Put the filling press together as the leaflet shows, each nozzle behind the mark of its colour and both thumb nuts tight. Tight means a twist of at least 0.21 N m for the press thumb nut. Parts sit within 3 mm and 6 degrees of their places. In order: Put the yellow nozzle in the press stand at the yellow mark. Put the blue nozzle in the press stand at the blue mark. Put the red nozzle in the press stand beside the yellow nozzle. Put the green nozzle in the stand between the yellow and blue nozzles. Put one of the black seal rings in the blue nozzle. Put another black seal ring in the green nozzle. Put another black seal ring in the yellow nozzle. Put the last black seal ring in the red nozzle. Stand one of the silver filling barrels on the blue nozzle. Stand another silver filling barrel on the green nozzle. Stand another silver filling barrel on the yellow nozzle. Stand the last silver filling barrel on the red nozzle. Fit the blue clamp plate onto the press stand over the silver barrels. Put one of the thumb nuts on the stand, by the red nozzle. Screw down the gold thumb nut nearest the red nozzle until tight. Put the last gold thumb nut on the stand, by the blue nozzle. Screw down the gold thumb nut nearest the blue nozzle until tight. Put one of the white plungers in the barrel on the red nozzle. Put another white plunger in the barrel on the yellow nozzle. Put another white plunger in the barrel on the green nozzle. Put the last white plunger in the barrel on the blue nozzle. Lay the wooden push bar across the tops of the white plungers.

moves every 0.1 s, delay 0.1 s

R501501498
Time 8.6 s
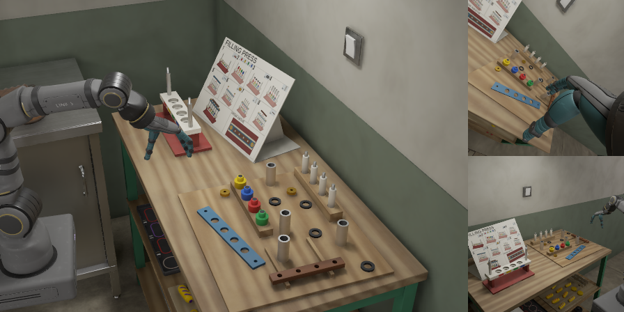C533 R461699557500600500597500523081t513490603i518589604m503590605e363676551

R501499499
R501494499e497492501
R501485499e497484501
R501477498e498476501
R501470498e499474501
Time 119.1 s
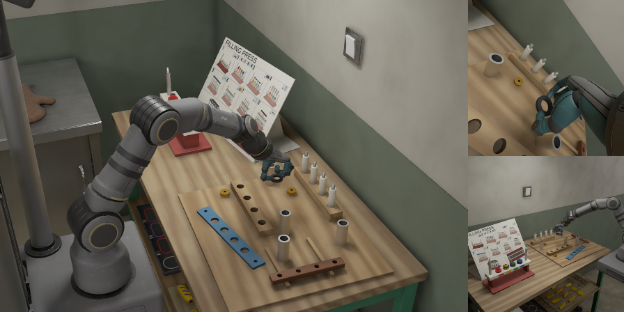C533 R531744595500600500595500532019t513517591i514560591m505537553e458663531

hold
hold
B500502500
B500510500
B500522500
B500534500
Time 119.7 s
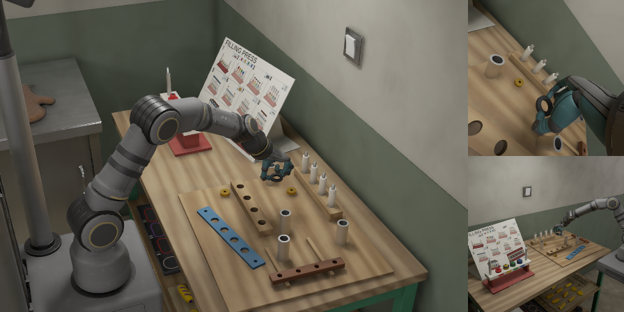C533 R529744598500600500595500532019t513517591i514560591m505537553e457663535

B500544500
B500553500
B501560500
B501565501
B501567501
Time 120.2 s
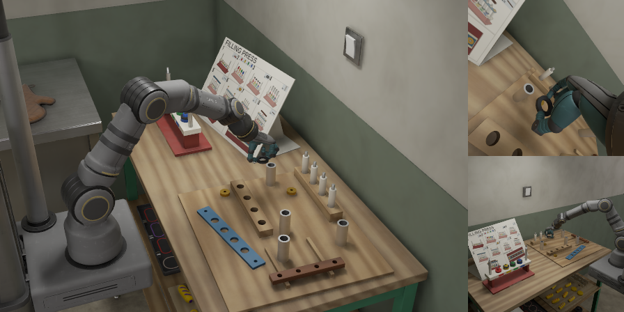C533 R519745626500600500595500532019t513517591i514560591m505537553e447663562

B501568500
B501567499
B501564500
B501558500
B501550500
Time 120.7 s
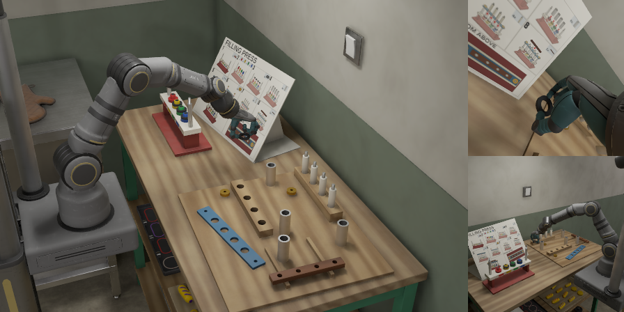C533 R507744658500600500595500533019t513517591i514560591m505537553e435662592

B501541500
B501531500
B500519500
B500508500
R499499497
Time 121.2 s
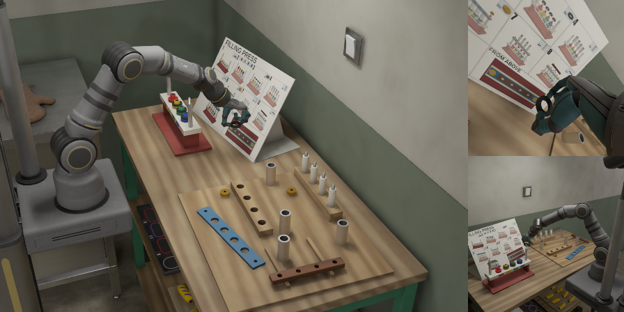C533 R502744670500600500595500533019t513517591i514560591m505537553e430662605

hold
hold
hold
hold
R497498500
R489490509500498500500
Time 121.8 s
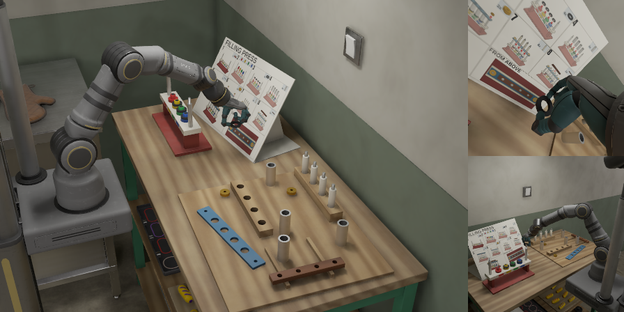C533 R502744670500600500595500533019t513517591i514560591m505537553e430662605

R478482520500495500500
R466483533500493500500
R457489541500491500500
R453495546501491500500
R451498547501490500500
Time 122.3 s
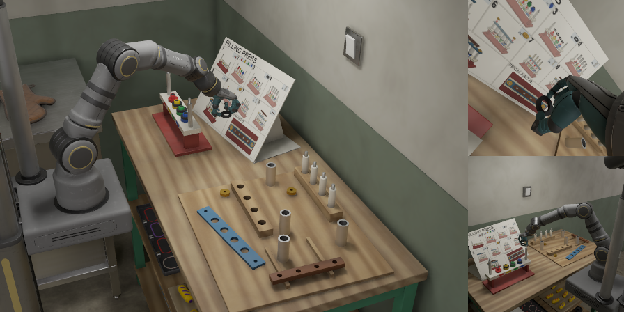C533 R490739682500600500591500540019t513517591i514560591m505537553e425661608

R450499548501490500500
R450499548500490500500
R450499548500490500500
R451499548500490500500
R451499548501490500500
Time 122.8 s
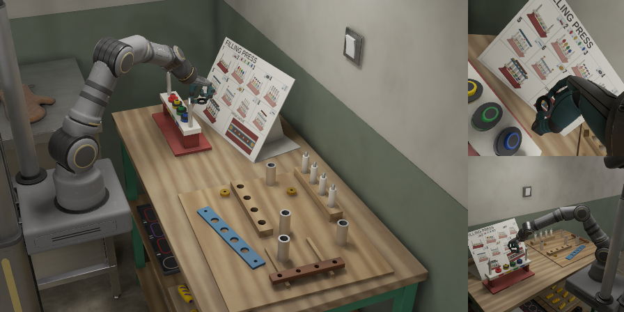C533 R469738704500600500585500553019t513517591i514560591m505537553e421664617

R451499547501491500500
R452501545501491500500
R456504541501492500500t502515495
R466512532501493500500
R477519521501495500500
